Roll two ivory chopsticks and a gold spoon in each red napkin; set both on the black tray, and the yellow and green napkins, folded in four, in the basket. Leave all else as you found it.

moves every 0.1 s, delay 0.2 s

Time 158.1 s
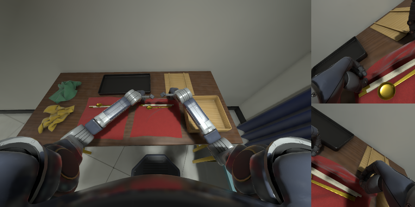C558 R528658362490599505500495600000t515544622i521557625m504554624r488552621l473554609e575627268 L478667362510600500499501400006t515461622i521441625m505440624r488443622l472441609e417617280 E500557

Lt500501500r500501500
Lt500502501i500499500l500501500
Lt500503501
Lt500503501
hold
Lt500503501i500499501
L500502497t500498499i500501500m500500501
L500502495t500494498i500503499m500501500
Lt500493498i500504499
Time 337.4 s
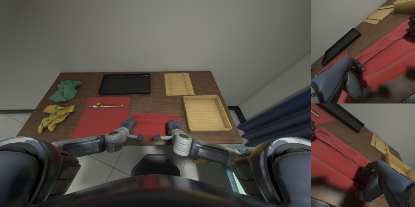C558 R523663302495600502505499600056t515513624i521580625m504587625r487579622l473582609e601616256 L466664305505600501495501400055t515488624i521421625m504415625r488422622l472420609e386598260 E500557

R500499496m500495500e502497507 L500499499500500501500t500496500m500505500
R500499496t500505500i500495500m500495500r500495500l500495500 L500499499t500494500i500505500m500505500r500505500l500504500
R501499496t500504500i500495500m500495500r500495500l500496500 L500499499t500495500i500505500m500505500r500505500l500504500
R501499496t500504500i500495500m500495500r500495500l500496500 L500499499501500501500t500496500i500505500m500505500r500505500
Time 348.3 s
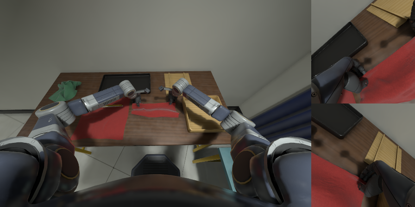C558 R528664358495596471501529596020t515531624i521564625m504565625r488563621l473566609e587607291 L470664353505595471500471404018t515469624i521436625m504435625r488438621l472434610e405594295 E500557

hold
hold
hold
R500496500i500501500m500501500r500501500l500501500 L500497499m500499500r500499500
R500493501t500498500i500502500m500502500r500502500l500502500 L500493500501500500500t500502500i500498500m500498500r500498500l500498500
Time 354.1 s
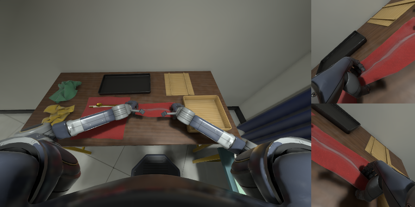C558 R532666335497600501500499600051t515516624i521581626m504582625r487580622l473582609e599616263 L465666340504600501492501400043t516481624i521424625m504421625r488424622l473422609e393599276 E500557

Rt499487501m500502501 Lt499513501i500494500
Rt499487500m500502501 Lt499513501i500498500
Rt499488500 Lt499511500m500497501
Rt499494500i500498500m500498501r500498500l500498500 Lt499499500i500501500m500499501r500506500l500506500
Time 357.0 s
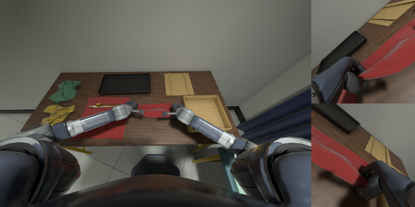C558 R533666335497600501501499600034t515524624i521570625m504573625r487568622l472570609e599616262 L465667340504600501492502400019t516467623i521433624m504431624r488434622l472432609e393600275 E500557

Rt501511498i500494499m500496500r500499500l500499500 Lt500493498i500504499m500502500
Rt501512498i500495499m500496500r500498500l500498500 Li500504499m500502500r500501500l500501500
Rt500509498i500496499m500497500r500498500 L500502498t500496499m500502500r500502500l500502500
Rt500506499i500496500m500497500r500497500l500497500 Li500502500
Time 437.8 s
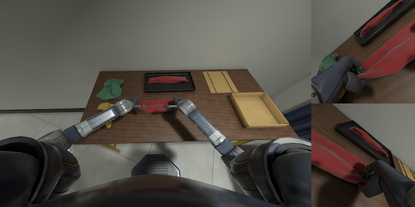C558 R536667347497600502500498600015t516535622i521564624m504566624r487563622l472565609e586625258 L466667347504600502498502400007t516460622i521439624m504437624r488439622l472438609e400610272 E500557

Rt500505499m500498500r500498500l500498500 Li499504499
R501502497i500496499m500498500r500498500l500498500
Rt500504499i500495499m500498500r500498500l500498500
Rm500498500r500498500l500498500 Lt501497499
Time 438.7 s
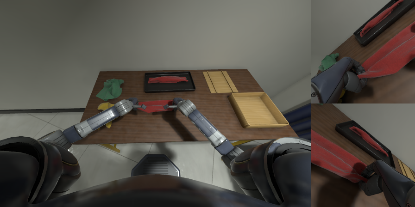C558 R536667347497600502500498600005t516541621i521560624m504561624r487559622l472561609e586625258 L466667347504600502497502400006t516459621i520439624m504437624r488440621l472439609e400610272 E500557

hold
Rm500499500l500499500
Rr500499500
hold
Rt500504499
hold
Rm500499500
hold
Ri500496499
L500501499
R500501498 L500500499
R500499498m500498500 L500499499m500501500
R500498499 L500497499
R500496499r500499500l500499500 L500496499
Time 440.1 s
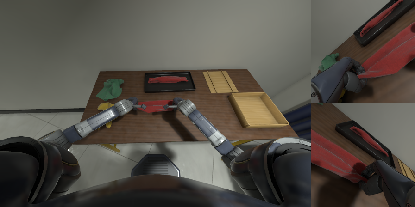C558 R536667346497600501500499600004t516542622i521559624m505560624r487557622l472559609e586625258 L466667347504600501498501400006t516459621i520439624m504437624r488440621l472439609e400610272 E500557

R500495499t500504499i500496499 L500496499r500501500
R500496499 L500496498
R500497499t500505499i499496499
Rm500498500l500499500 L500498499
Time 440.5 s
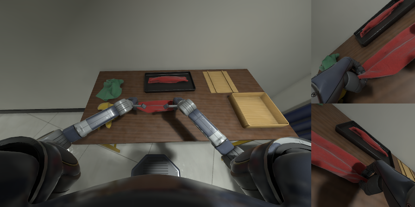C558 R536665346497600501500499600003t516542622i521559624m505560624r487556622l472558609e587625258 L466665347504600501498501400005t516459621i520440624m504438624r488441622l472439609e400609272 E500557

Ri500495499r500499500
Rt501505498m500497499l500499500
Rt501506498i500494499r500498500l500499500
Rl500499500 Lm500501500
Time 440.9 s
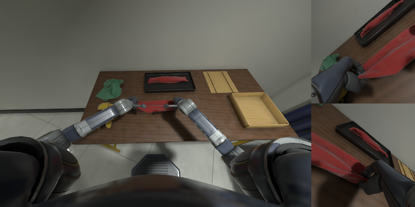C558 R536665346497600501500499600003t516542622i521558625m504560625r487556622l472558609e587625258 L466665346504600501498501400005t516459621i520440624m504438624r488441621l472439609e400609272 E500557

Rm500497499
R501499498501500500500t500507498l500499500 L500499499501500500500l500501500
R501498498502500500500e503500497 L500498499503500500500t500496499
R500497498504500500500m500497499r500499500l500499500e502500494 L500497498504500500500e498501496
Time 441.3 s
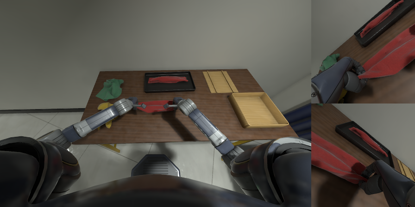C558 R536665346497600501500499600002t516541623i521558625m504559625r487554622l473556609e587625258 L466665346504600501497501400005t516459621i520440624m504438624r488441621l472439609e400609272 E500557

R500496498506500500500t501508497i500494498 L500496498506500500500e498502494
R500495498508500501500m500496499l500499500 L500495498508499500500i500504499m500501500e499504490
R500494498509500501500 L500494497508499499500r500501500e500506486
R501493497509500501500 L500493497509499499500e501506485
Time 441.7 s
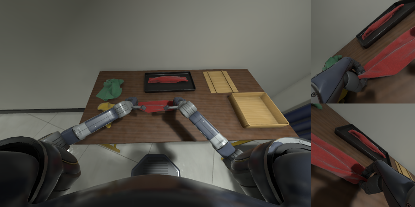C558 R536663346497600508500492600002t516542623i521558625m504559625r487553622l473555609e587625255 L466663346504600509498509400005t516459622i520440624m504438624r488441621l472440609e399609269 E500557

R501493497509499500500i499493498 L500493498509499500500e502507485
R501494498509500500500 L500494498509499500500t500496499m500501500e502507485
R500494498509500501500 L500494498509500500500
R500495498508500501500r500499500 L500494498508500499500l500501500
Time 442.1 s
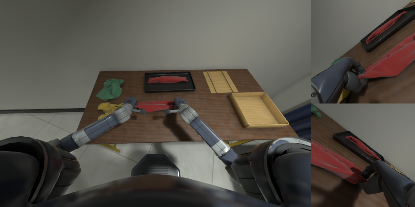C558 R536661346496597522499478598002t516542623i521558626m504558625r487553622l473555609e588625249 L466661346504598522499522402005t516459622i520440624m504439624r488442621l472440609e399612263 E500557

R500495498506500500500 L500495498507499499500m500501500
R500496498504500500500 L500497498505499500500
R500498498503500500500 L501498499503500500500t500495499
R501499499502500500500 Li500504499r500501500
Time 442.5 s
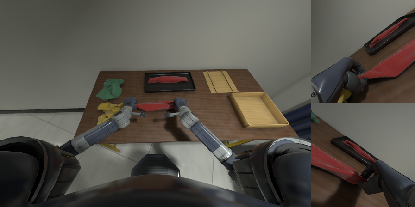C558 R536658346495595532500468595002t516541623i521558626m504558625r487552622l473555609e589625244 L466658346505594533500533406004t516459622i520440624m504439624r488442621l472440609e400615257 E500557

L500499499m500502499
Lt501495498i500505499r500501500l501501500
Lt501494498r500501500
Lm500502500l500501500
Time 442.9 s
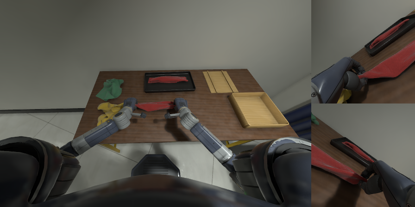C558 R536658346495594534500466594002t516542623i521558626m504558625r487552622l473555609e589625243 L466658346505594534500534406004t516459623i521440624m504439624r488443621l472441609e400615256 E500557

Li500505499
R500499499 Li500506499l500501500
R500498499 L500498499r500501500
R500496499 L500496499t500493497m500503499l500501500
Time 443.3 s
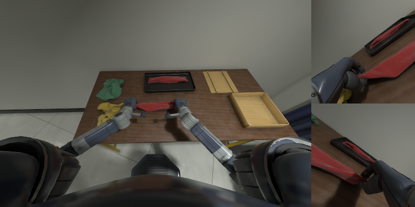C558 R536658346495594534500466594002t516542623i521558626m504558625r487552622l473555609e589625243 L466658346505594534500534406004t516459623i521441625m504440625r488444621l472442609e400615256 E500557

R500493500 L500493499i500506498r500501500
R500491500501500500500 L500491500501500500500
R500488500 L500488500
R501486500501500500500 L500486500501500500500i499506498
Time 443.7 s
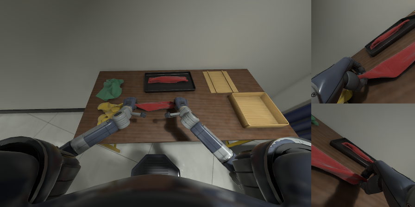C558 R536656346495594534500465594002t516542623i521558626m504558625r487552622l473555609e590625244 L466656346505594534500534406003t516459623i521441625m504441624r488445621l472443609e400615256 E500557

R500484500 L500484500
R500483500501500500500 L500483501501500500500
R500482500 L500482501
R500481500501500500500 L500481500501500500500
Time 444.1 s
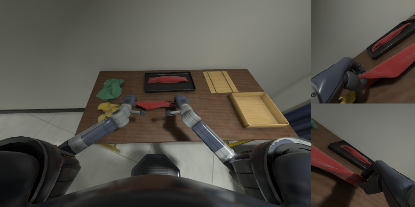C558 R536650347495593536500464593002t516542623i521558626m504558625r487552622l473555609e590624244 L466650347505593536500536407003t516459623i521442625m504441624r488445621l472443609e399614257 E500557

R500481501 L500480500
R500481501501500500500 L500481501502500500500
R500482500502500500500e495503503 L500482501e497495507
R500482500 L500482500
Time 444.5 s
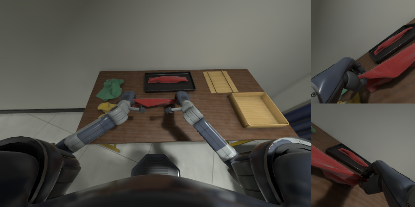C558 R536642347495593537500463593002t516542623i521558626m504558625r487552622l473555609e589625246 L466642348505593537500537407003t516459623i521442625m504441624r488445621l472443609e398613259 E500557

R501484500 L500484500501500500500
R500485500501500500500 L500485500
R500487500 L500487500
R500489500 L500489500
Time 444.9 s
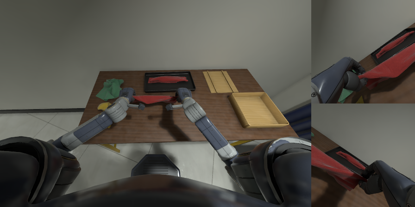C558 R536635348495592538500462592002t516542623i521558626m504558625r487552622l473555609e587626248 L466635348505592538500538408003t516459623i521442625m504441624r488445621l472443609e397611262 E500557

R500493499 L500493500501500500500
R500495499 L500496499
L500497499
hold
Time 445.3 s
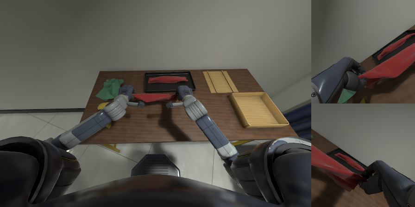C558 R535631348495592539500461592002t516542623i521558626m504558625r487552622l473555609e587626250 L466631349505592539500539408003t516459623i521442625m504441624r488445621l472443609e397610263 E500557

hold
hold
hold
hold
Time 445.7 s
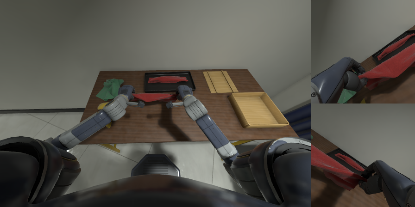C558 R536631348495592539500461592002t516542623i521558626m504558625r487552622l473555609e587626250 L466630349505592539500539408003t516459623i521442625m504441624r488445621l472443609e397610263 E500557

hold
hold
hold
hold
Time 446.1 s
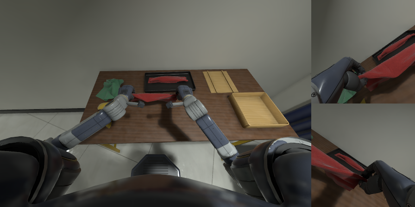C558 R536631348495592539500461592002t516542623i521558626m504558625r487552622l473555609e587626250 L466630349505592539500539408003t516459623i521442625m504441624r488445621l472443609e397610263 E500557

hold
hold
hold
R502499501 L501500500
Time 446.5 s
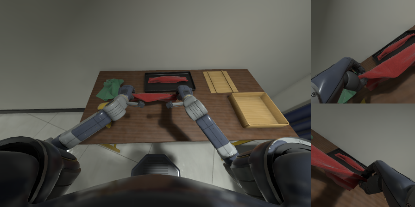C558 R536631348495592539500461592002t516542623i521558626m504558625r487552622l473555609e587626250 L466630349505592539500539408003t516459623i521442625m504441624r488445621l472443609e397610263 E500557

R504500503 L503500501
R506500505 L506500504500499500500
R508500508501499500500 L509500506
R511500511 L511500508500499500500
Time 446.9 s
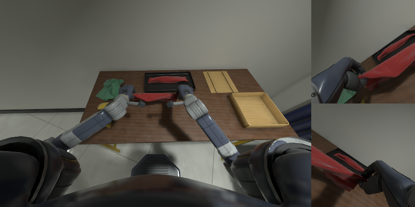C558 R537631349495592539500461592002t516542623i521558626m504558625r487552622l473555609e587626251 L467631350505592539500539408003t516459623i521442625m504441624r488445621l472443609e398611264 E500557

R513500512500499500500 L512500510
R514500514500499500500 L514500511500499500500
R515501515500499501500 L514500512e513500520
R515501516500499500500 L515500513500499500500e512499520
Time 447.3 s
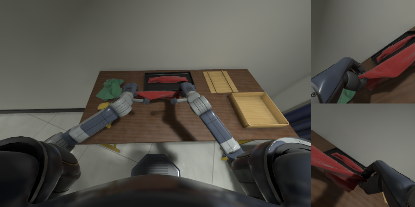C558 R541631355495592539498461592002t516542623i521558626m504558625r487552622l473555609e590624253 L471631354504592539502539408003t516459623i521442625m504441624r488445621l472443609e402612270 E500557

R515500517500499500500 L515500514501499500500e513499519
R514500517 L514501514501499500500
R514500516501499500500 L513501513
R513501515 L512501512500499500500
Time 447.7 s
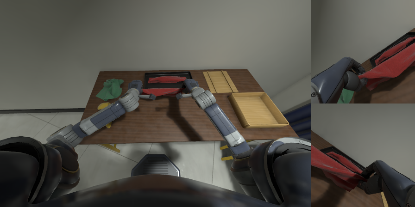C558 R548632362494592538497462592002t516542623i521558626m504558625r487552622l473555609e595620257 L478632360504592539503539408003t516459623i521442625m504441624r488445621l472443609e408613278 E500557

R512501514 L511501512
R510501514 L510501512
R509501513 L509501512
R509501513e508491511 L509501513
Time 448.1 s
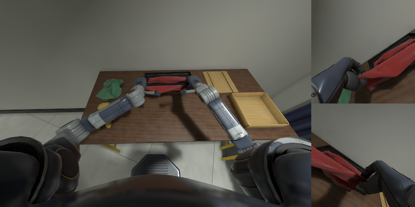C558 R553633369494592539496461592002t516542623i521558626m504558625r487552622l473555609e598617260 L483633366503592539504539408003t516459623i521442625m504441624r488445621l472443609e413612285 E500557

R509501513e508490511 L509501513
R510502513e505492510 L509502513
R509502514 L508502514
R509502514 L508502514
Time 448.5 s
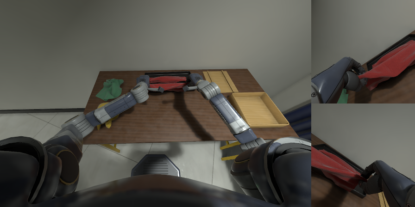C558 R557634376493592539496461592002t516542623i521558626m504558625r487552622l473555609e601613265 L487633372503592539504539408003t516459623i521442625m504441624r488445621l472443609e417610290 E500557

R508502513 L508502513e508493512
R508502512 L508503513e508493511
R507503512 L506503513e509494509
R506503512 L505503512e508495508
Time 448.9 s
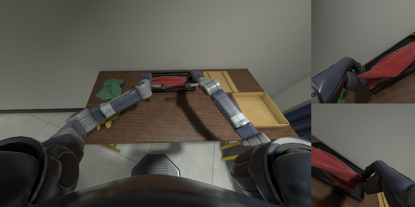C558 R561635382493592539496461592002t516542623i521558626m504558625r487552622l473555609e602610269 L491635379503592539504539408003t516459623i521442625m504441624r488445621l472443609e421608295 E500557

R504503511 L504504511
R502503509 L503504510
R501504508 L501504509
R501505508 L500505507
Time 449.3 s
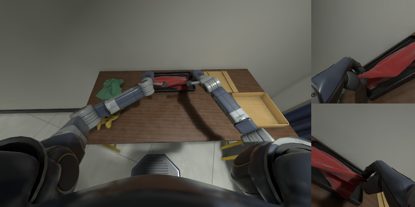C558 R564637388493592539496461592002t516542623i521558626m504558625r487552622l473555609e603608272 L494637384503592539504539408003t516459623i521442625m504441624r488445621l472443609e425606298 E500557

R500506507 L499506506
R499508505 L499507506
R499509505 L499509505
R499510505 L499510504
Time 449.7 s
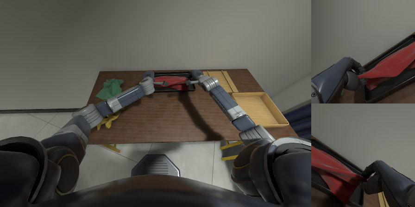C558 R564640391494592539496461592002t516542623i521558626m504558625r487552622l473555609e602607275 L494640388503592539504539408003t516459623i521442625m504441624r488445621l472443609e427606299 E500557

R500510505 L499510505
R500509504 L499510505
R499508505 L499509505
R499508506 L499508506
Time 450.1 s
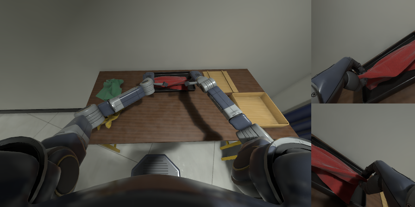C558 R564644394494592539496461592002t516542623i521558626m504558625r487552622l473555609e600608277 L494644390503592539504539408003t516459623i521442625m504441624r488445621l472443609e428606300 E500557

R499508507500500500500 L499508507
R500508508499500500500 L499507508
R500507509 L500507508499500500500e506494507
R500505507499500500500 L499505507
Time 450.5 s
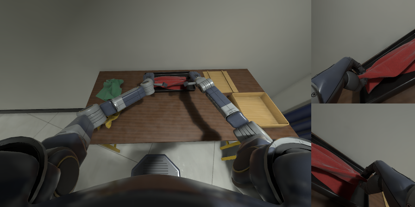C558 R564649397493592538496461592002t516542623i521558626m504558625r487552622l473555609e598608280 L494649394503592539504539408003t516459623i521442625m504441624r488445621l472443609e431606300 E500557

R499503504 L499503504499500500500
L500501501
hold
hold
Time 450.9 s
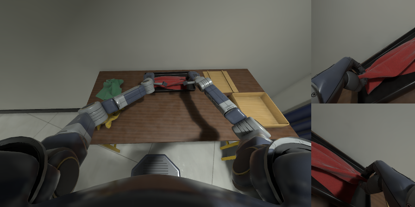C558 R564651400493593537496463593002t516542623i521558626m504558625r487552622l473555609e597606283 L494651397503593537504537407003t516459623i521442625m504441624r488445621l472443609e432605302 E500557

hold
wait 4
R499499499
hold
hold
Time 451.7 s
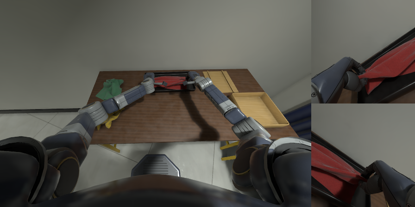C558 R564651400493593537496463593002t516542623i521558626m504558625r487552622l473555609e597606283 L494651397503593537504537407003t516459623i521442625m504441624r488445621l472443609e433605302 E500557

hold
R499500501 L499500501
R499501505499500500500 L499502504
R499502509 L499503508499500499500
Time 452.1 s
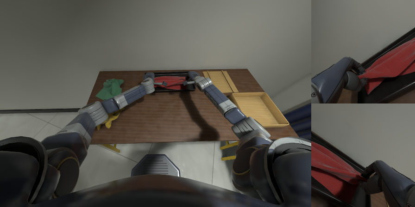C558 R564651400493593537496463593002t516542623i521558626m504558625r487552622l473555609e597606284 L494651397503593537504537407003t516459623i521442625m504441624r488445621l472443609e433605302 E500557

R500504512499500500500 L499504510498500499500
R500505512498500500500 L500505510498500500500
R499505511 L499505510
R499505509499500499500 L499504508499500500500
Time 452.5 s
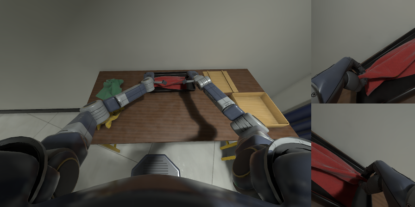C558 R564653404493593536496464593002t516542623i521558626m504558625r487552622l473555609e595604288 L494653400504593536504536407003t516459623i521442625m504441624r488445621l472443609e435603304 E500557

R499505507499500499500 L499504507
R500504506498500500500e494488514 L499505506498500500500
R499504506e494488514 L499505506
R500502505 L499503504499500500500
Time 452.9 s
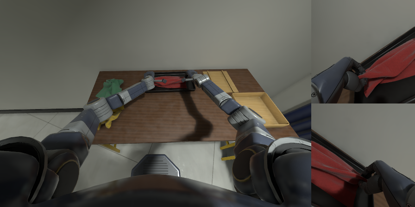C558 R564656409494594533496467594002t516542623i521558626m504558625r487552622l473555609e592600294 L494655405503594534504534406003t516459623i521442625m504441624r488445621l472443609e439601306 E500557

R499501502 L499502502
hold
R499499498 L499499499
hold
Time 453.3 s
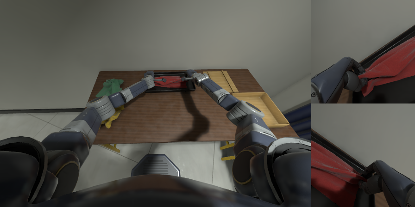C558 R564657411493595532496468595002t516542623i521558626m504558625r487552622l473555609e591597297 L494657407503595532504532405003t516459623i521442625m504441624r488445621l472443609e442600307 E500557

hold
hold
hold
R499499498499500500500
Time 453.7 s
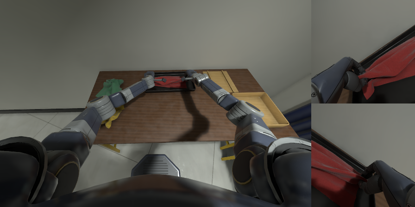C558 R564658412493595532496468595002t516542623i521558626m504558625r487552622l473555609e590597298 L494657407503595532504532405003t516459623i521442625m504441624r488445621l472443609e442600307 E500557

R499499497
hold
R499498498
hold
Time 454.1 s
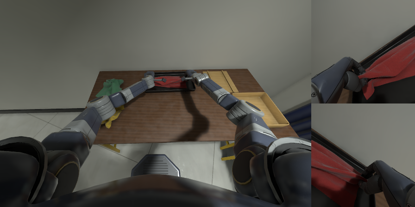C558 R564658411493595531496469595002t516542623i521558626m504558625r487552622l473555609e590596298 L494657407503595532504532405003t516459623i521442625m504441624r488445621l472443609e442600307 E500557

hold
hold
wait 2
R499499497 L499499498
R499499495 L499499497
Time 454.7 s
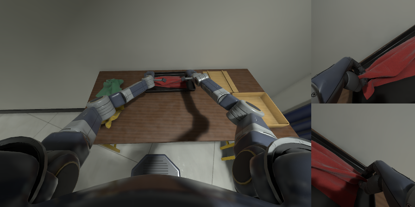C558 R564658411493595531496469595002t516542623i521558626m504558625r487552622l473555609e590596298 L494657407503595532504532405003t516459623i521442625m504441624r488445621l472443609e442600307 E500557

R499500493 L499500495
R499500492 L499500494
R499500492 L499500494
R499500492 L499500494
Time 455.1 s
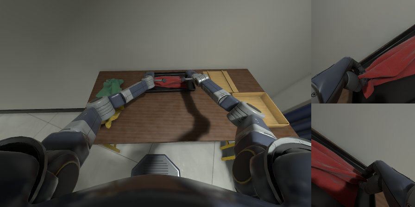C558 R564658410493595531496469595002t516542623i521558626m504558625r487552622l473555609e591597297 L494658406503595532504532405003t516459623i521442625m504441624r488445621l472443609e441600307 E500557

R499500491 L499501493
R500501491 L499501492
R499502491 L499502491
R499501492 L499502491
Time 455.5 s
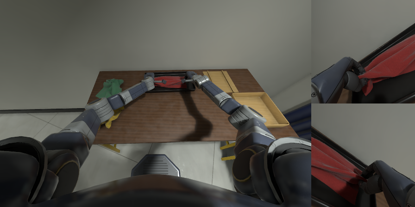C558 R564658407493595531496469595002t516542623i521558626m504558625r487552622l473555609e593600294 L494658404503595532504532405003t516459623i521442625m504441624r488445621l472443609e440602306 E500557

R499501492 L499502492
R499502492 L499502493e498500500
R499503493 L499503493
R500503493 L500502493
